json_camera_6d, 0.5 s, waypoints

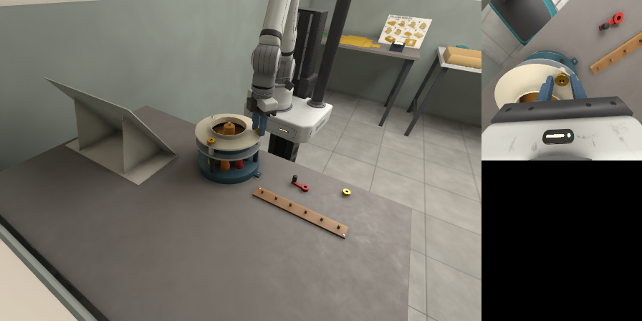R 59 -105 783, -5 77 63, 43 59 -69, 34. Base. Camera 578, 5 -77 -63
{"arm": {"position": [0.059, -0.105, 0.783], "rotation": [0.904, -0.234, 0.358, 0.425, 0.588, -0.688], "gripper": 0.034}, "base": [0.000, 0.000, 0.000]}

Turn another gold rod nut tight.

{"arm": {"position": [0.059, -0.105, 0.783], "rotation": [0.850, -0.299, 0.434, 0.524, 0.558, -0.643], "gripper": 0.000}, "base": [0.000, 0.000, 0.000]}
